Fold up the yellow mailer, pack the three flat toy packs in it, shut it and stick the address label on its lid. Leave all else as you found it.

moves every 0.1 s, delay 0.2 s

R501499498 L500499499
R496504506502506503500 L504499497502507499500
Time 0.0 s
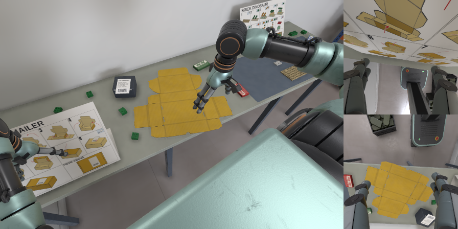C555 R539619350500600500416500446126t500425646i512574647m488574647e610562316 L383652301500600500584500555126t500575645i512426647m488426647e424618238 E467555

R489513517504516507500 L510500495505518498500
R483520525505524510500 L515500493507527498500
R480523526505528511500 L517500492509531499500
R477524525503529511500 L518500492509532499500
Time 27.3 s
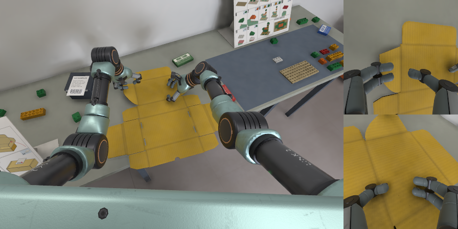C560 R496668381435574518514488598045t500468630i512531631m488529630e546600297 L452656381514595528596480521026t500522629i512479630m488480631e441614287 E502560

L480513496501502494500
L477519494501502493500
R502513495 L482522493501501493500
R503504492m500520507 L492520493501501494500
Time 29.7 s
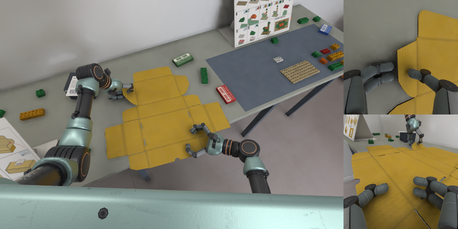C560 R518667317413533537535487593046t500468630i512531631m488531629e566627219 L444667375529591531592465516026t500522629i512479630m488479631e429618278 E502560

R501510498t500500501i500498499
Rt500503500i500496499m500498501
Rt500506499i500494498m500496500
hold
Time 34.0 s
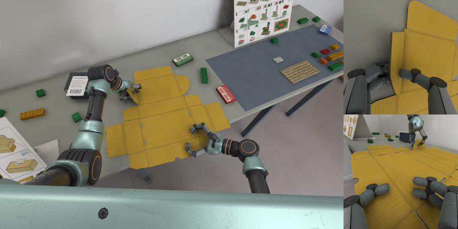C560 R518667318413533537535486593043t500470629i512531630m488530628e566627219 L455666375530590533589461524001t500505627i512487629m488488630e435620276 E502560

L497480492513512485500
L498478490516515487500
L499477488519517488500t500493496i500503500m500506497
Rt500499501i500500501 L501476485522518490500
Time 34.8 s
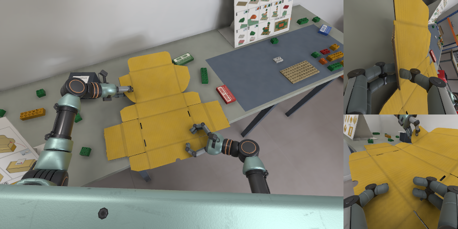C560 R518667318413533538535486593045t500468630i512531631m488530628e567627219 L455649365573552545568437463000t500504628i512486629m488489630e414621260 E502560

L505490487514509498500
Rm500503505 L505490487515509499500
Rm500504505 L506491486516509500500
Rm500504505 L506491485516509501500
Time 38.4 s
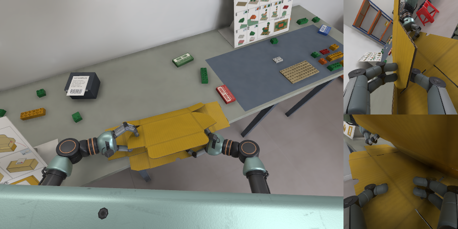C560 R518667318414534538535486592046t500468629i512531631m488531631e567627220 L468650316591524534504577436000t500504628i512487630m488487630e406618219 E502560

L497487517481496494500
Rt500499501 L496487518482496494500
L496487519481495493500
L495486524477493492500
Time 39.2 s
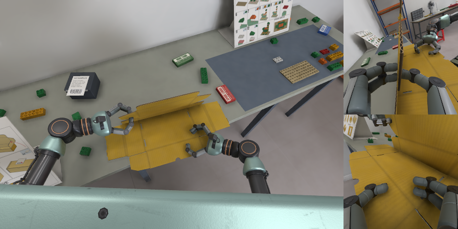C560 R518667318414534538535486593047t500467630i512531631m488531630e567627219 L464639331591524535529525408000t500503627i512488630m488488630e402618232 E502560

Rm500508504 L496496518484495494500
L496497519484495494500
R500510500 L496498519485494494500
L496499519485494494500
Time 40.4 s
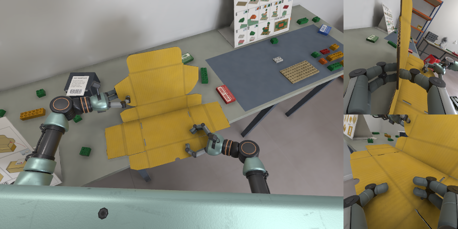C560 R518667318414534538535486592047t500467631i512531631m488532630e566627219 L459639350589524539545465418000t500504627i512488630m488488630e406621249 E502560

hold
Lt500496498i500502499m500505498
Lt500500501i500501500m500501500
Lt500502500i500498500m500499500
Lt500503500i500497500m500497500
Lt500504499i500496500m500496500
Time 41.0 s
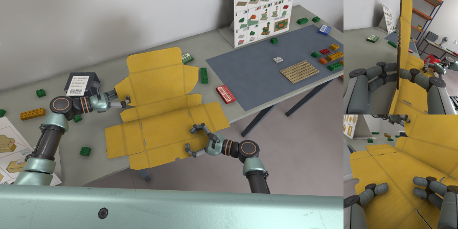C560 R518667318414534538535486592047t500467631i512531631m488531630e566627219 L459639350589524539546465418001t500505628i512487631m488488631e406621248 E502560

Lt500511500i500492500m500492500
Lt500519502i500485500m500485500
Lt500519502
Li500493500m500492500
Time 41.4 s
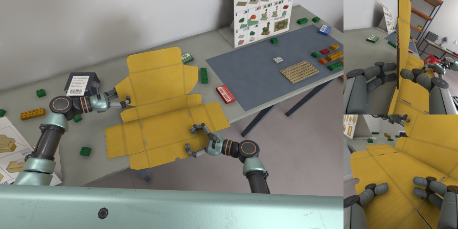C560 R518667318414534538535486592047t500467631i512531631m488531630e566627219 L459638350589524539546465418013t500512628i512481631m488482631e406621248 E502560

Lt500507500
hold
hold
hold
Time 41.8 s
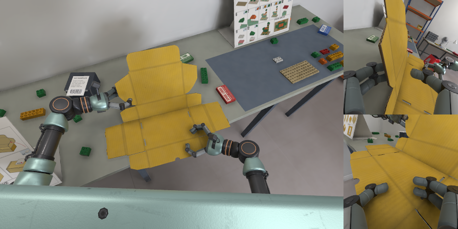C560 R518667318414534538535486592047t500467631i512531631m488531630e566627219 L459638350589524539546465418039t500528629i512472631m488472631e406621248 E502560

hold
L500501503499500500500
L500502507497499500500
R501502498 L500503510495499499500
R502488495 L500504510495499499500
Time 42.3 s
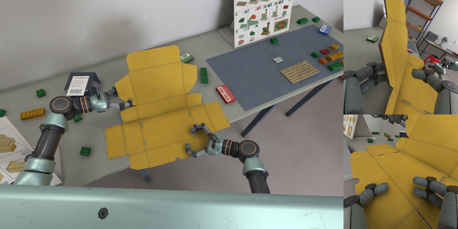C560 R518667318414534538535486592047t500467631i512531631m488531630e566627219 L459639351589524539546465418040t500529629i512472631m488472631e406621250 E502560

R503480491501497496500 L500503508496499499500
R505483487508492487500t500500499m500498499
R507491483513489480500m500494497
R508495482514488477500m500494496
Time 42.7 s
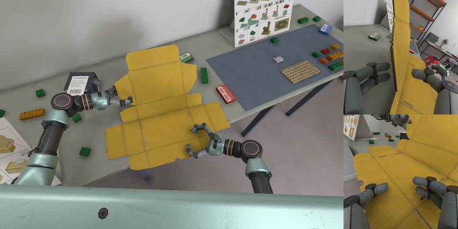C560 R520662313415540535529480593050t500467631i512531631m488537635e568626214 L458640353589525539546459422040t500529629i512472631m488472631e408621251 E502560

R507496483514488477500t500500499m500496497
R507497484515488476500
R507497483515488476500
R507497483515488476500 L501499499
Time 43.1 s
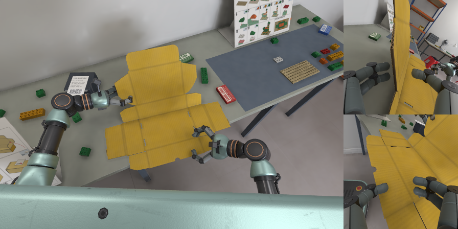C560 R523661306427560532502455589046t500468630i512531631m488531631e566624208 L458640353589525539546459422040t500529629i512472631m488472631e407621251 E502560

R505501487511491482500
R502510494506495491500
R501513499
hold
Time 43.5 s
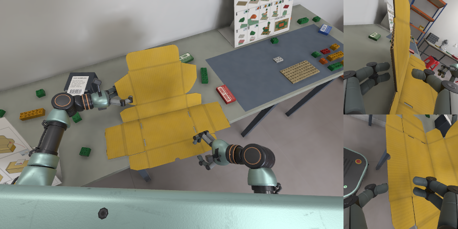C560 R525662302439572534478444580046t500468629i512531631m488531631e558622203 L459640354589525539546459421040t500529629i512472631m488472631e408621252 E502560

R501502500
hold
hold
hold
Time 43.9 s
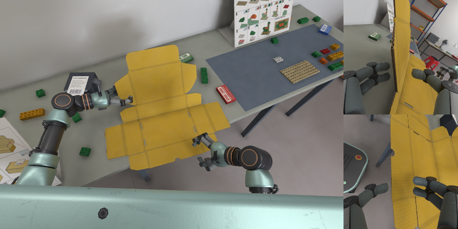C560 R525664302439572534478444580046t500468629i512531631m488531631e558622203 L459640354589525539546459422040t500529629i512472631m488472631e408621251 E502560

hold
hold
R500499499
L500499498
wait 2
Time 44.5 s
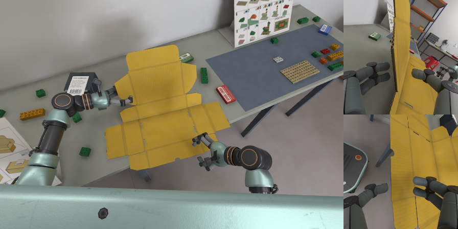C560 R525664302439572534478444580046t500468629i512531631m488531631e557622203 L458640353589525539546459422040t500529629i512472631m488472631e408621251 E502560

hold
R500500499 L498505511497498500500
R499500499 L495512522493495499500
L494517526486493495500
L494521523480493491500
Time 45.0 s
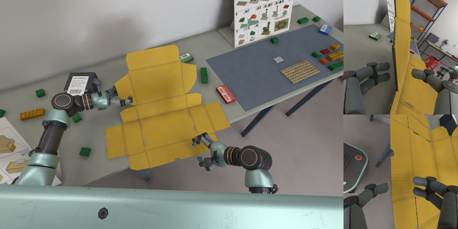C560 R525664302439572534478444580046t500468629i512531631m488531631e557622203 L457643358587526541548455425040t500529629i512472631m488472631e409621255 E502560

L494523520477492489500
L495524516477493490500
L496524512479493491500
R500499501 L497521509483494492500
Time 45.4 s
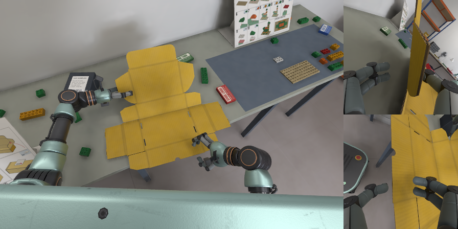C560 R525665302439572534478444580046t500468629i512531631m488531631e557622203 L455651366587526541547431445040t500529629i512472631m488472631e414620265 E502560

R497499511 L499513505489496495500
R494500521 L500504501
R493499524
R494498522 L500501498501501501500
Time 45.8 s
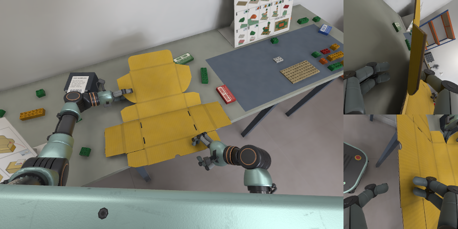C560 R523665306439572534479444580046t500468629i512531631m488531631e554624208 L454658370587527542543418464040t500529629i512472631m488473631e416618271 E502560

R497498513 L501492494508503503500m500499499
R499499504 L503482490516505506500m500498499
L504475486521506508500
L503474482519506510500
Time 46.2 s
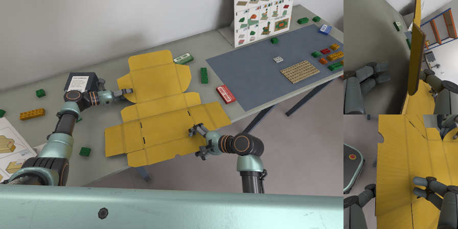C560 R522664312439572534478444580046t500468629i512531631m488531631e552626213 L454656368587528541545422457040t500529629i512472631m488473631e415619267 E502560

L493475477508504513500
L481476475496500516500
L472480474489497519500m500500501
L472484475489497520500
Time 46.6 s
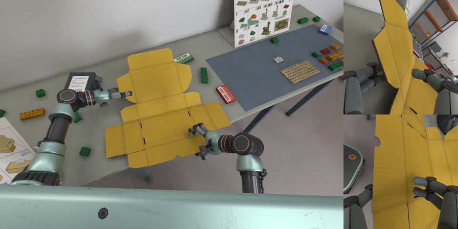C560 R522664312439572534479444580046t500468629i512531631m488531631e552626213 L453646361584535541554439442041t500529629i512472631m488472630e406619256 E502560

L490487473499505519500
L512490472512515516500m500501500
L525493474518520514500
L526494476520521514500
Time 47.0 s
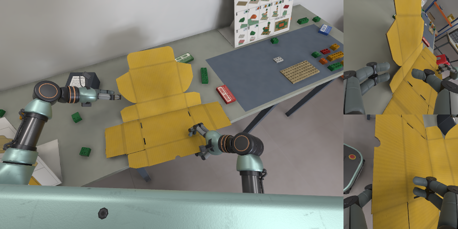C560 R522664312439572534478444580046t500468629i512531631m488531631e552626213 L447640349572560536567457439041t500529629i512472631m488471631e396615249 E502560

L526496478520521514500
L525498479520521513500
L524499482519521513500
L523501484519521513500
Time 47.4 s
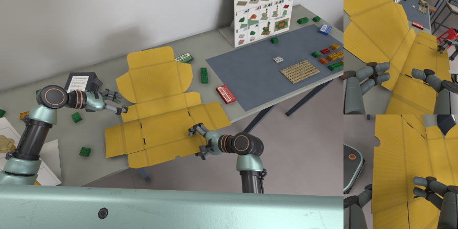C560 R522664312439572534478444580046t500468629i512531631m488531631e552626213 L456639340569564533553486416040t500529629i512472631m488472631e401618244 E502560

L523503486519522513500
L523506488519522513500
L522508490519521513500
L521510492519521514500
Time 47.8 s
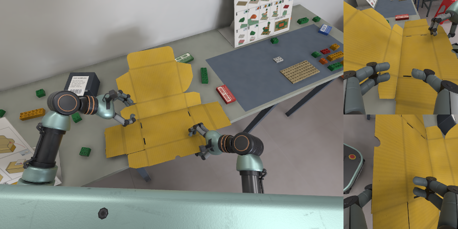C560 R522664312439572534478444580046t500468629i512531631m488531631e552626213 L465640334567568530524519405040t500529629i512472631m488472631e414624241 E502560

L519511494519521514500
L519514496519522514500
L518516499518523514500
L518519502518523514500
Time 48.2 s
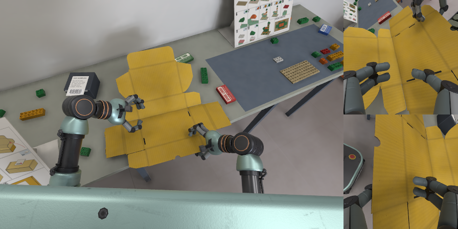C560 R522664312439572534478444580046t500468629i512531631m488531631e552626213 L473645331562572530489546412040t500529629i512472631m488472631e432629239 E502560

L517522505518523514500
L516526507517521513500
L513527510511514507500
L511526510505506500500
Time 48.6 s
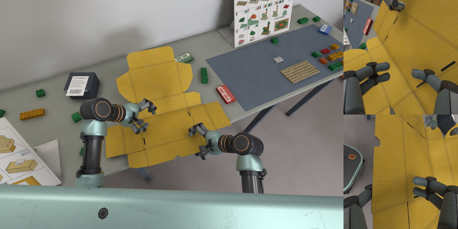C560 R522664312439572534479444580046t500468629i512531631m488531631e552626213 L480654333557576529453560435040t500529629i512472631m488472631e447629239 E502560

L506521507
L502516502
Rt500502499 L501515500
L501515499t500504503
